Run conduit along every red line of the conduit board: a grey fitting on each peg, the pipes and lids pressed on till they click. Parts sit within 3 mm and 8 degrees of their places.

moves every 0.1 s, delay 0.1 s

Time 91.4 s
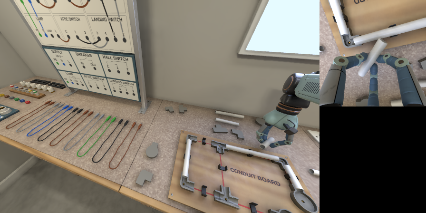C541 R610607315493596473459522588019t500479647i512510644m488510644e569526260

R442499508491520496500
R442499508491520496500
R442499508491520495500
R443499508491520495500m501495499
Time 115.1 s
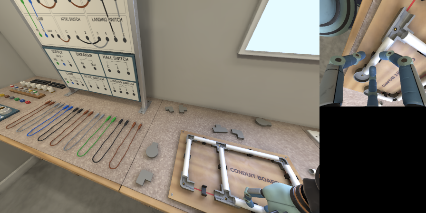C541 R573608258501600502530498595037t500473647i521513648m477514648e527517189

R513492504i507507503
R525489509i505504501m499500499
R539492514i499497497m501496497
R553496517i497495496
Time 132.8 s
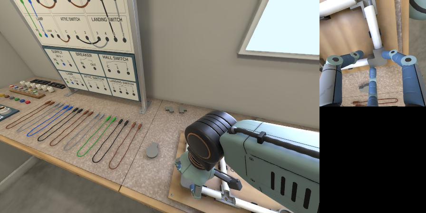C541 R527607281506600503411506454046t500469647i526516646m474515646e566512210

R500510500
R500513500i500500501
R501515500m499501502
R501517500
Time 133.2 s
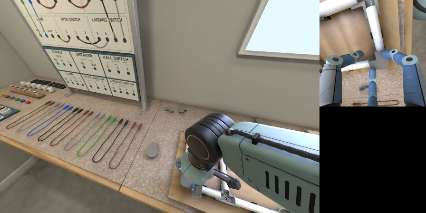C541 R527609281504600503411505454046t500469647i527515644m474514644e565512211

R501518500i500501503
Ri500502504m499502504
hold
R502517500i499503505m499503505
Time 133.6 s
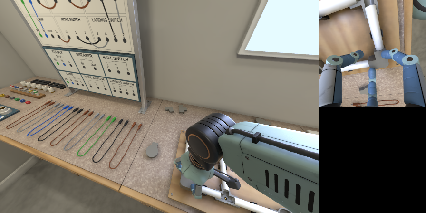C541 R527609281503600502411504454046t500469647i527514644m474514644e565512211

R502516500m498504505
R502512500i499503505
R502507500i500504505m498505505
R501502500
R500497502501502497500
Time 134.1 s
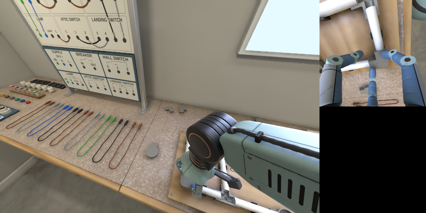C541 R527607281504600502411505454046t500469647i526515648m474515648e566512210

R499492511502508499500
R497489523502517500500i501500499m498501500
R495492539503529501500i500498497m500498497
R494497552504539502500m501497497
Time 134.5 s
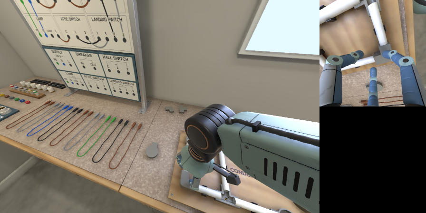C541 R526604288505600503404506471049t500469647i527517649m472518650e562511217

R494500558504543502500
R494501558504543503500
R494501558504543503500
R494501558504543503500
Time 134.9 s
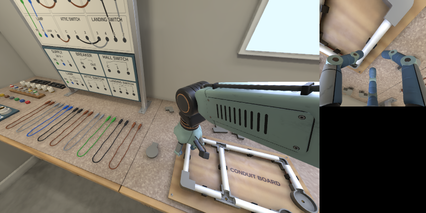C541 R524604313504600504406503535047t500469647i527516647m473515647e552514236

R493502559504544504500
R493502558504544504500
R494501558504543504500
R494501559504544504500
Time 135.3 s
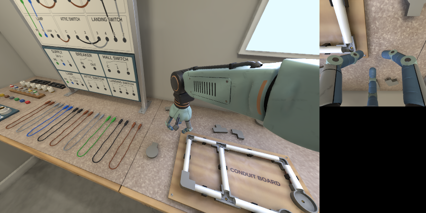C541 R521604335503600506441497581047t500469647i527516647m473515647e547520252

R493502558504544504500
R493502558503544504500
R494501558503543505500
R494501557503542505500
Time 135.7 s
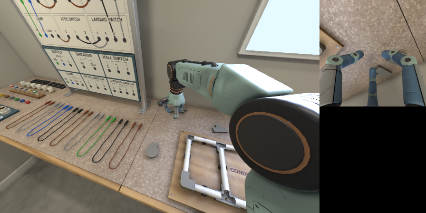C541 R518605364502600507512492599047t500469647i527516647m473515647e539539278

R495501548503535504500
R496501535503525503500
R497500518502514502500
hold
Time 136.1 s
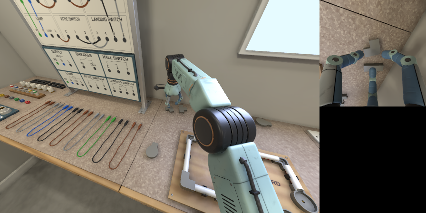C541 R516606382500600510556492583047t500469647i527516647m473515647e535558292

R499499501
hold
hold
R500509499t500496500i504502500m497502500
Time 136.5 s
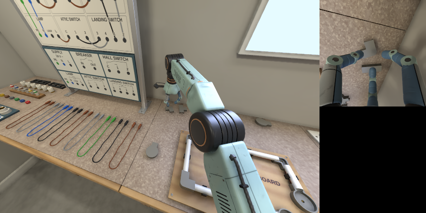C541 R516606382500599510557492582047t500469647i527516647m473515647e535559292

R500518499
R501524500498499499500t500497500
R500525501497499499500
R500521501497500500500
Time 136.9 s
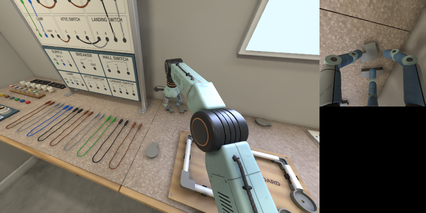C541 R516614382501600508556493582054t500465647i530518647m470517647e535559293

R500513500497500501500
hold
R500502500
hold
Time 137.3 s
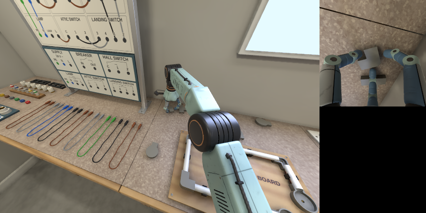C541 R516618382500600505556496583054t500466646i531518647m470517647e535562294

hold
Rt500505501i494497500m506497500
Rt500511501i489494500m511494500
Rt500512500i489494500m511494500
Rt500510499m504497499
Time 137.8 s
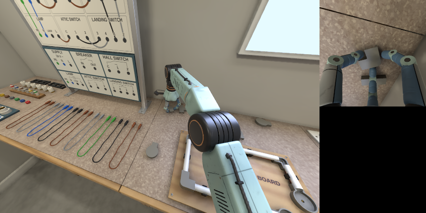C541 R516618382500600505556496583036t500474647i523513647m478513647e535562295

Rt500505498i495497498m506496498
Rt500507497i491494495m510494495
R501499500t500510496i487492494m514492494
R502488496502498499500i488493494
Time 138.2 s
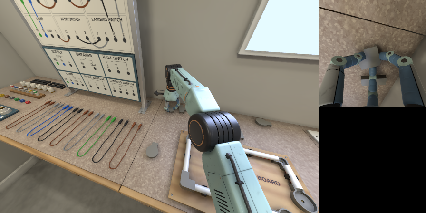C541 R516618382500600505556496583032t500475646i520512646m480512646e535562294

R504476489504494499500i489493495
R509473472503485499500m512493495
R515477456501477499500
R519485446499472499500
